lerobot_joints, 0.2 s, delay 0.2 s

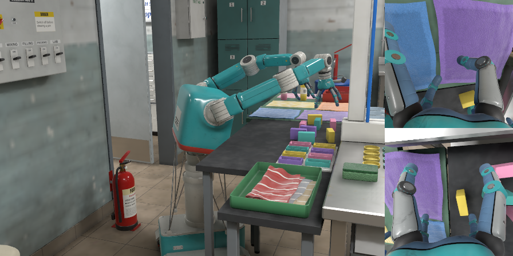R joints 123 41 -87 51 -72 91 25, 653 -170 113, 19 4 -98, -96 -19 -20, 126, tips 0 -72 123, 71 0 123, 0 72 123, -72 0 123. L joints 132 25 -99 48 -62 89 59, 612 42 111, 20 4 -98, 96 20 21, 43, tips 0 28 123, 97 0 108, 0 -29 123, -96 0 108. Torso joints 187. Base. Camera -311 -2134 509, 13 96 -24, 99 -14 -3
{"right_j1.pos": 122.8, "right_j2.pos": 41.4, "right_j3.pos": -87.4, "right_j4.pos": 50.8, "right_j5.pos": -71.8, "right_j6.pos": 90.8, "right_j7.pos": 24.7, "right_grip.pos": 100, "right_thumb_x.pos": 0.0, "right_thumb_y.pos": -72.1, "right_thumb_z.pos": 123.5, "right_index_x.pos": 71.3, "right_index_y.pos": 0.0, "right_index_z.pos": 123.2, "right_middle_x.pos": 0.0, "right_middle_y.pos": 71.6, "right_middle_z.pos": 123.2, "right_ring_x.pos": -72.0, "right_ring_y.pos": 0.0, "right_ring_z.pos": 123.1, "left_j1.pos": 132.2, "left_j2.pos": 25.3, "left_j3.pos": -99.0, "left_j4.pos": 47.9, "left_j5.pos": -62.5, "left_j6.pos": 88.7, "left_j7.pos": 58.5, "left_grip.pos": 34, "left_thumb_x.pos": 0.0, "left_thumb_y.pos": 28.1, "left_thumb_z.pos": 122.7, "left_index_x.pos": 96.5, "left_index_y.pos": 0.0, "left_index_z.pos": 108.1, "left_middle_x.pos": 0.0, "left_middle_y.pos": -28.8, "left_middle_z.pos": 123.0, "left_ring_x.pos": -96.5, "left_ring_y.pos": 0.0, "left_ring_z.pos": 108.4, "t1.pos": 187.4, "forward.pos": 0.0, "left.pos": 0.0, "turn_left.pos": 0.0}

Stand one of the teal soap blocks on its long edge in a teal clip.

{"right_j1.pos": 123.8, "right_j2.pos": 51.4, "right_j3.pos": -88.4, "right_j4.pos": 64.5, "right_j5.pos": -71.0, "right_j6.pos": 92.3, "right_j7.pos": 39.1, "right_grip.pos": 95, "right_thumb_x.pos": 0.0, "right_thumb_y.pos": -67.5, "right_thumb_z.pos": 123.2, "right_index_x.pos": 66.7, "right_index_y.pos": 0.0, "right_index_z.pos": 123.1, "right_middle_x.pos": 0.0, "right_middle_y.pos": 66.4, "right_middle_z.pos": 123.1, "right_ring_x.pos": -66.8, "right_ring_y.pos": 0.0, "right_ring_z.pos": 123.2, "left_j1.pos": 132.2, "left_j2.pos": 25.3, "left_j3.pos": -98.9, "left_j4.pos": 48.0, "left_j5.pos": -62.5, "left_j6.pos": 88.7, "left_j7.pos": 58.5, "left_grip.pos": 35, "left_thumb_x.pos": 0.0, "left_thumb_y.pos": 28.2, "left_thumb_z.pos": 122.7, "left_index_x.pos": 96.7, "left_index_y.pos": 0.0, "left_index_z.pos": 108.0, "left_middle_x.pos": 0.0, "left_middle_y.pos": -28.3, "left_middle_z.pos": 122.9, "left_ring_x.pos": -96.2, "left_ring_y.pos": 0.0, "left_ring_z.pos": 108.6, "t1.pos": 187.5, "forward.pos": 0.0, "left.pos": 0.0, "turn_left.pos": 0.0}
